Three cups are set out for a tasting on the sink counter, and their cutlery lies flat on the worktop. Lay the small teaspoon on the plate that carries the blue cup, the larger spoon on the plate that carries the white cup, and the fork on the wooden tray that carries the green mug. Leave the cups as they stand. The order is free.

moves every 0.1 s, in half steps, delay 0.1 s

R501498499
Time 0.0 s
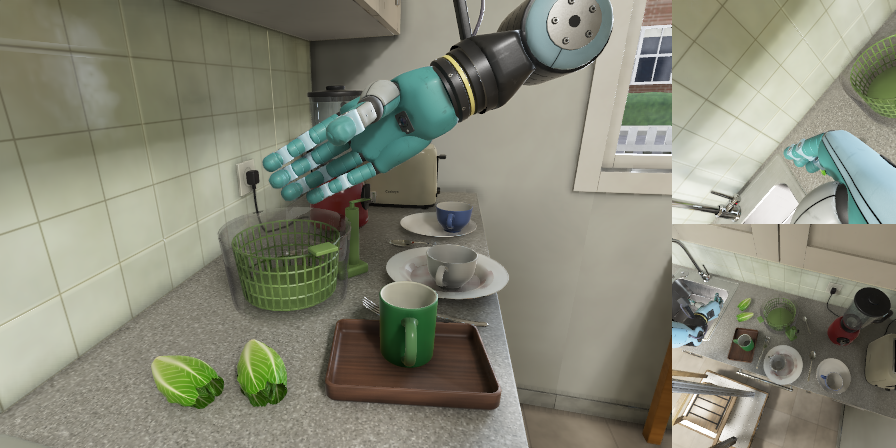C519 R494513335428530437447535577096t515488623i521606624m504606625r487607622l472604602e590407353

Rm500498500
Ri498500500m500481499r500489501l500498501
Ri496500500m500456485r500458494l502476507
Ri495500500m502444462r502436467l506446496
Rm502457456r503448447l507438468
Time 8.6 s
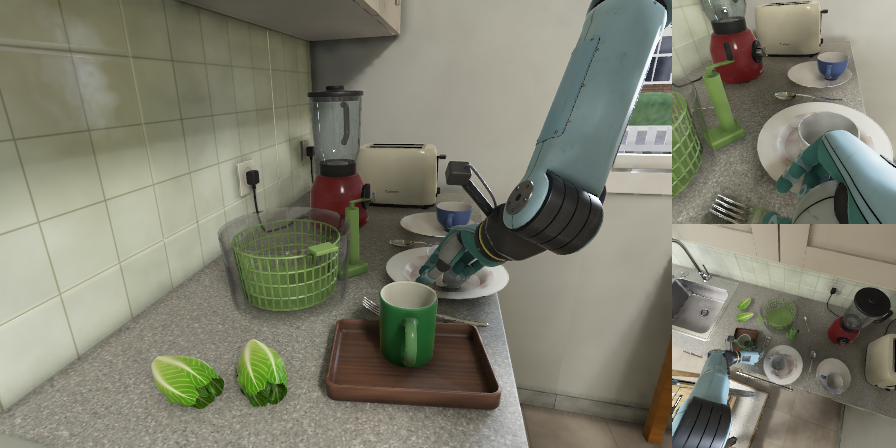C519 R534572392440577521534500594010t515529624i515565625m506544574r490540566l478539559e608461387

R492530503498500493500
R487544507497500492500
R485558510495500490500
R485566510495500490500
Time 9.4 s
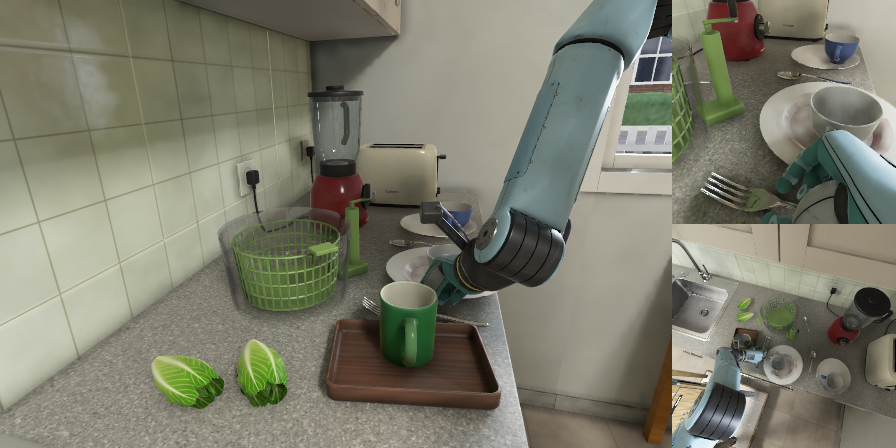C519 R531587394446582519534500594010t515529624i515565625m506544574r490540566l478539559e601472390

hold
hold
hold
hold
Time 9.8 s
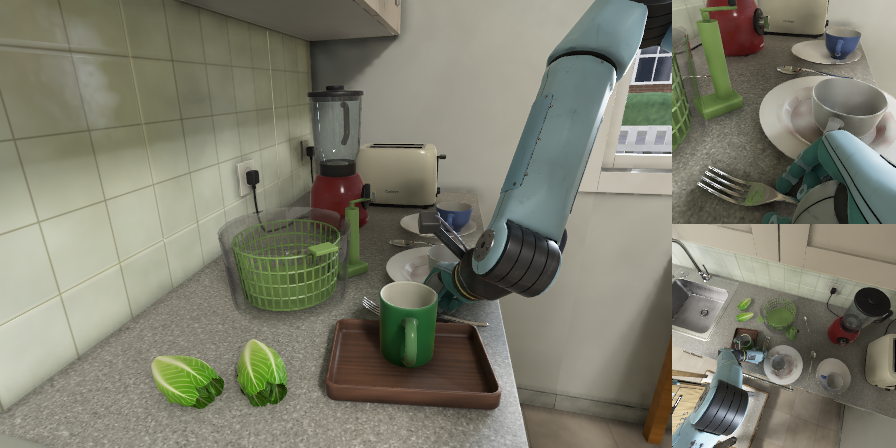C519 R531589394446582519534500594010t515529624i515565625m506544574r490540566l478539559e599475391

hold
Rt500504500i500497500
Rt500505500i500495500
Rt500505500
Rt500504500i500495500
Rt500504500i501495500
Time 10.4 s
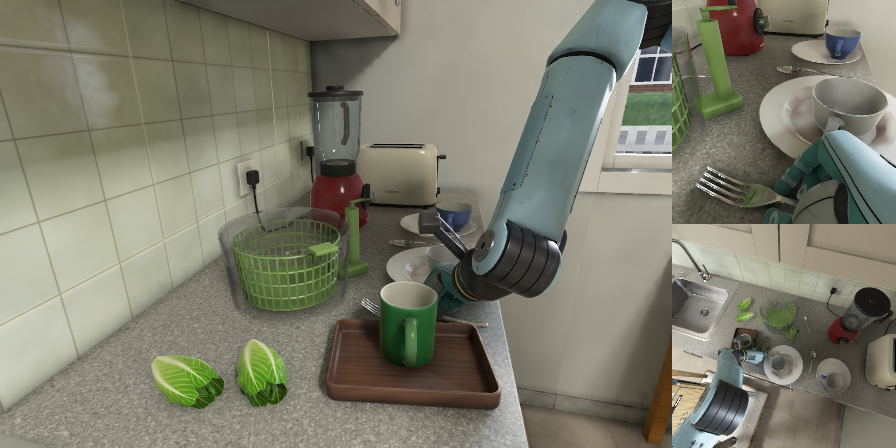C519 R531590394446582519534500594004t515533624i515561626m506544574r490540566l478539559e599475391

Rt500504500i501495500
Rt500504500i501494500
Rt500503499i500496499
Rt500504498i500495498m500500498r500500498l501500498
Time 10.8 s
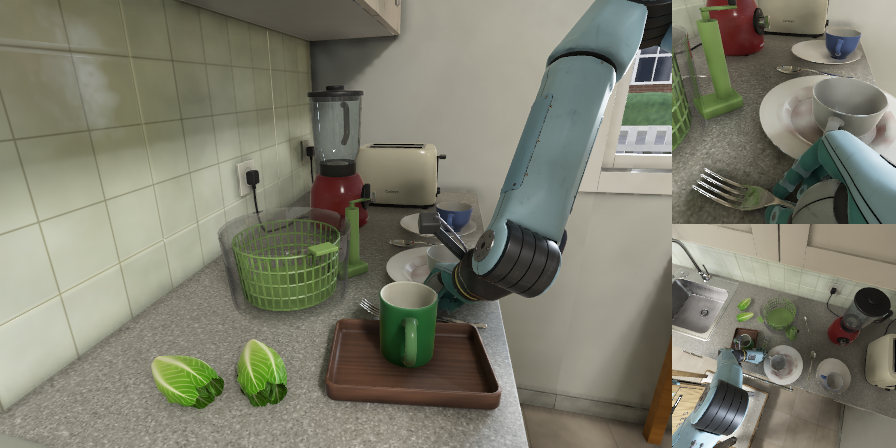C519 R531590394446582519534500594000t515536625i516557626m506544574r490540566l478539559e599475391

Rt501507498i501493498m500500497r500500497
R501496499m500500497l500500497
R501490499m500500497r500500497
R501484499
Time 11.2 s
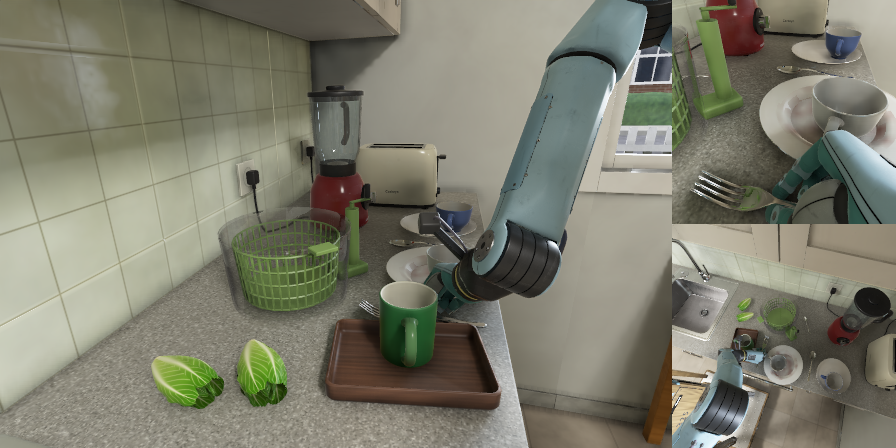C519 R531590394446582519534500594000t515537624i516556626m506544571r490540563l479540557e599475391

R501476499
R501466499
R504454498
R507448496m500500499r500501499l501501499
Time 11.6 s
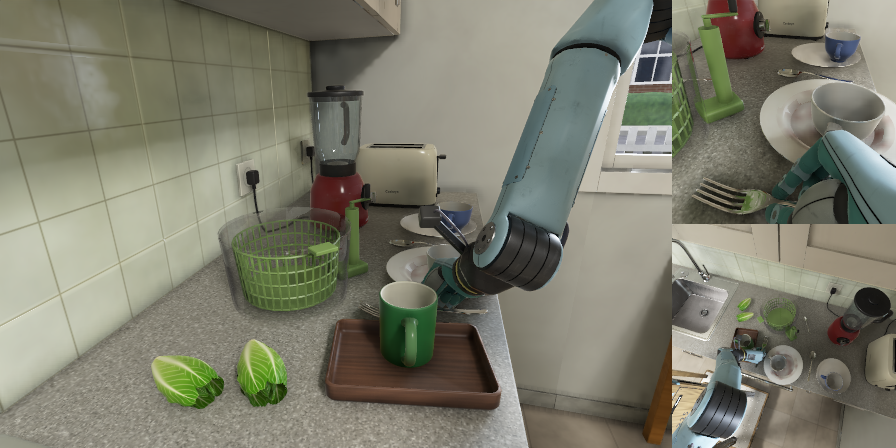C519 R531587394446582519534500594000t515537625i516555626m506544570r490540562l478539556e600473390

R510446495
R510452495
R508462497
R507476496
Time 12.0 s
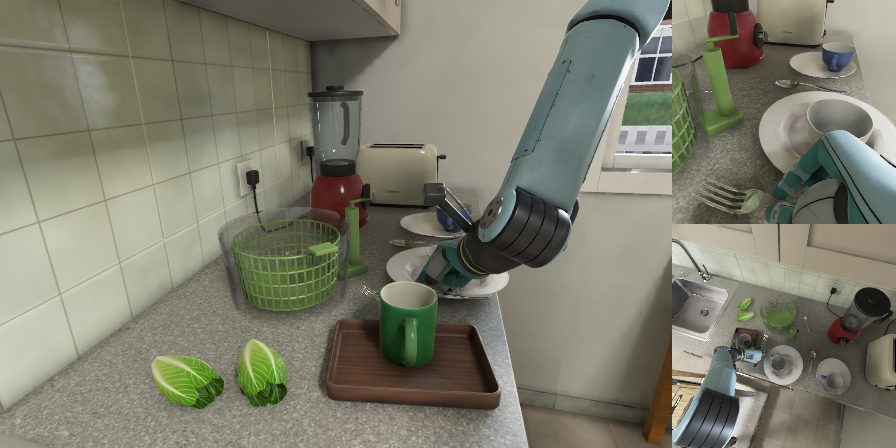C519 R532579394446582519534500594000t515537625i516555626m506544569r490541561l479540555e605466388

R504486496
hold
R501496499m500500499
Ri501493498r500500499
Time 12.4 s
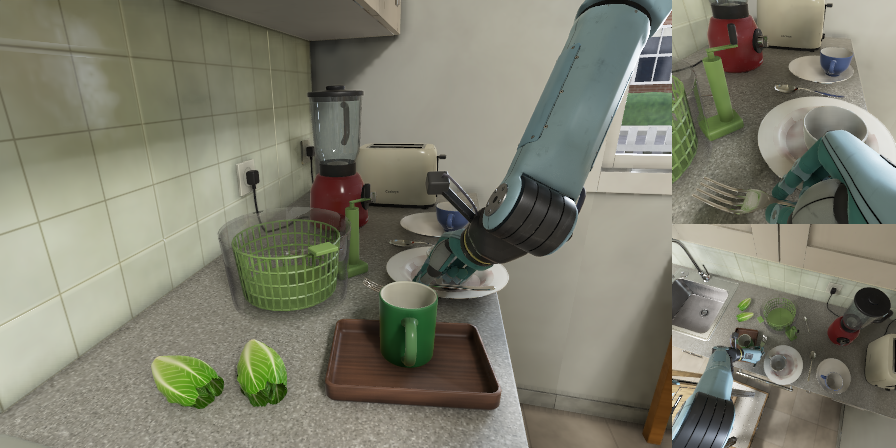C519 R532576393446582519534500594000t515537625i516555626m506544569r490541561l479540555e606464387

Rl500500499
hold
R503494497501500499500
R507488496
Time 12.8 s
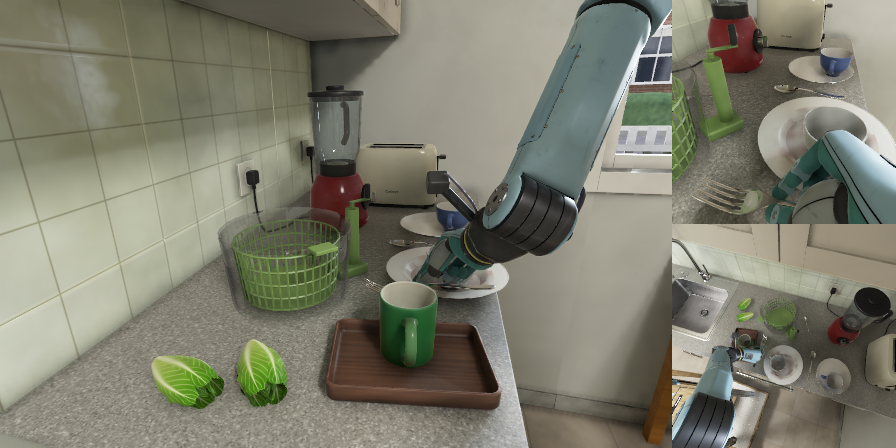C519 R532576393446582519534500594000t515537625i516555626m506544568r490541560l479541554e606464387

R514476491501496496500
R521462487503494494500
R531446479503490491500
R539430471505488489500
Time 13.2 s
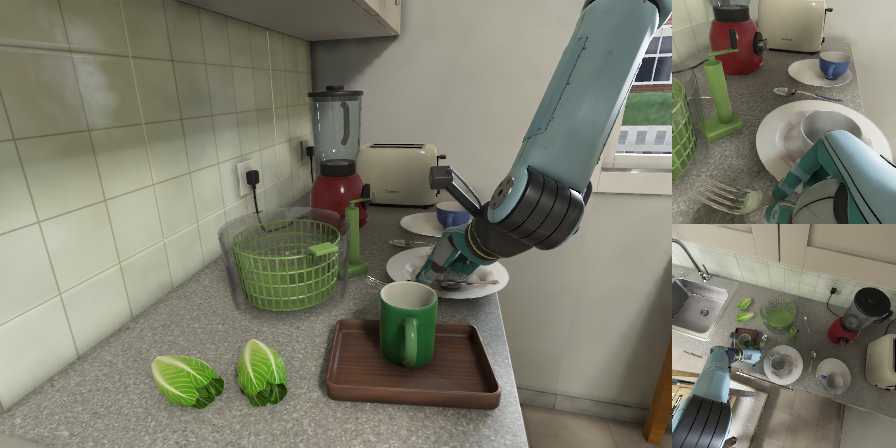C519 R534573392447583519532499595000t515537625i516555626m506544568r490541560l479540554e608461386

R547420453507484484500e554424452
R553418432509480481500
R553426409509478479500
R548444388509476479500
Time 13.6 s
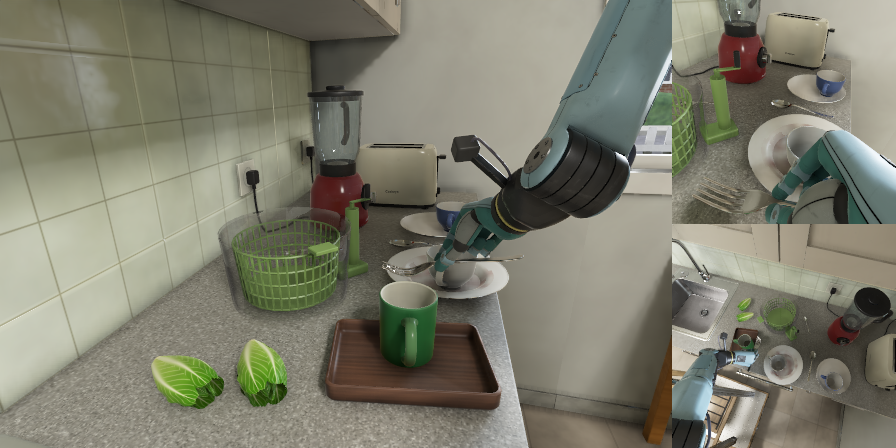C519 R541562386452586518524494597000t515537625i516555626m506544568r490541560l479540554e616450379

R539468374509476479500e497470448
R532498368509476479500e463514490
R521532376509478479500e428546506
R510566396508480480500
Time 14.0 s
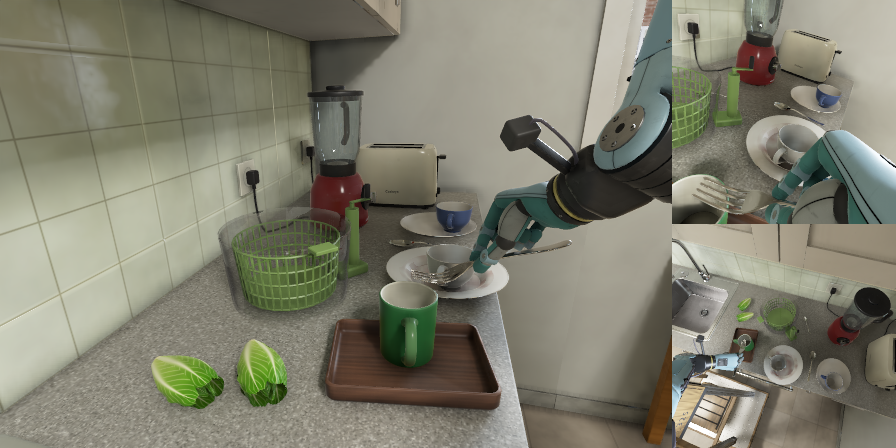C519 R548556368460590517510486598000t515537625i516555626m506544568r490541560l479540554e617443370

R499588422508484483500
R493598452507486487500
R491592472503490491500
R490580488503494494500
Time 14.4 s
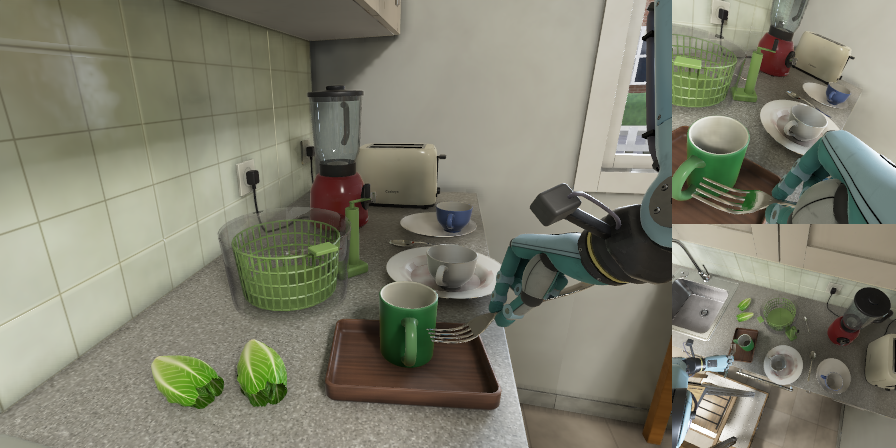C519 R549568354467593517499481598000t515537625i516555626m506544568r490541560l479540554e601455371

R491562495501496496500
R494544497
R497526497
hold
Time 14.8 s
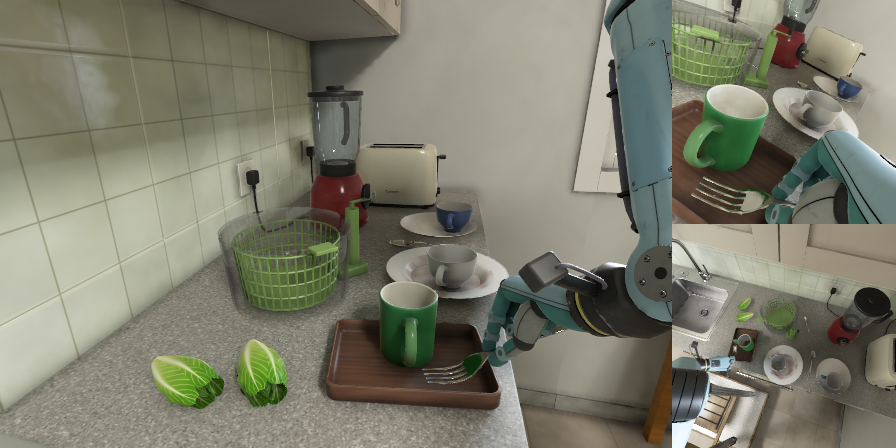C519 R548579353469594517496480598000t515537625i516555626m506544568r490541560l479540554e592464372

hold
hold
R501500499
hold
hold
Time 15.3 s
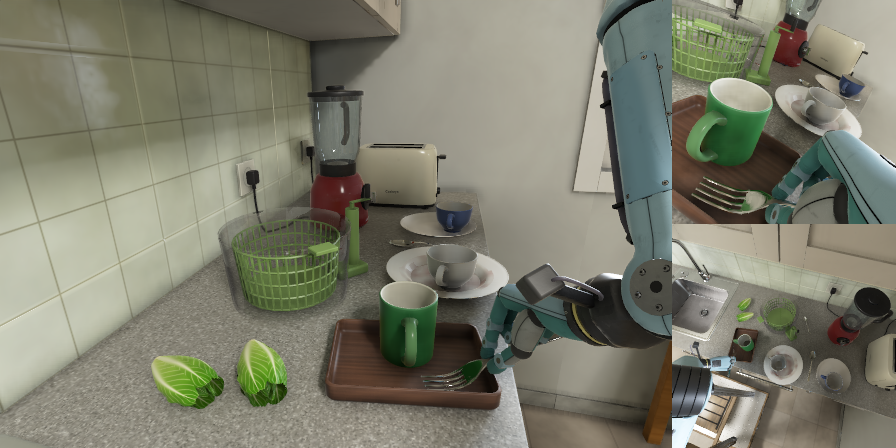C519 R548581353469594517495480598000t515537625i516555626m506544568r490541560l479540554e590466372

R496500499
R490504502500500503500
R477510503500500508500
R469516507499502516500
R461520507499504521500
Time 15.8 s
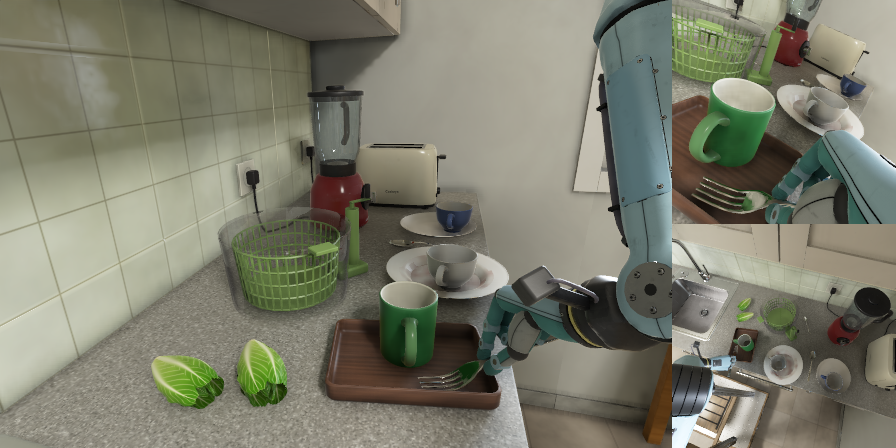C519 R546582353468593517496480598000t515537625i516555626m506544568r490541560l479540554e590467372

R459524508499504521500
R463522507499504521500
R472516506500504517500
R479512505500504514500
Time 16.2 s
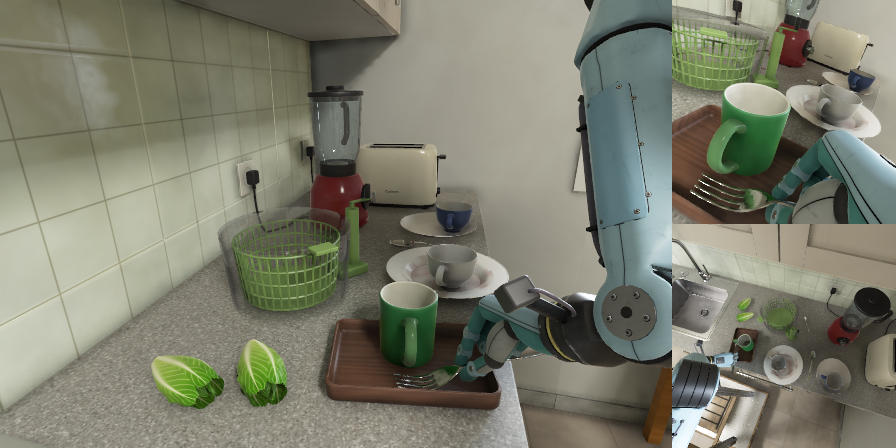C519 R539585354459589517500481598000t515537625i516555626m506544568r490541560l479540554e586472373

R483508503500504511500
hold
Rt502506499i501495498
hold
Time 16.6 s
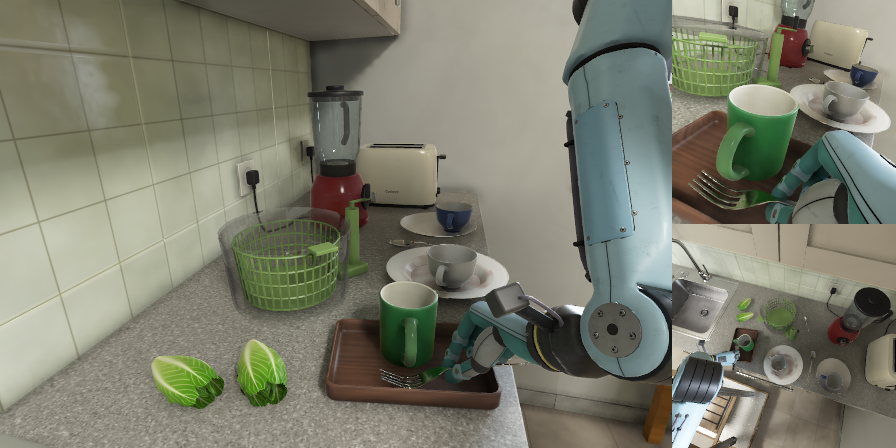C519 R536587355453586518503481598000t515539624i516552626m506544568r490541560l479540554e584475373

Rt500504499i501497499
Rl500500501
hold
Rt500502499i500498499m500500501r500500501
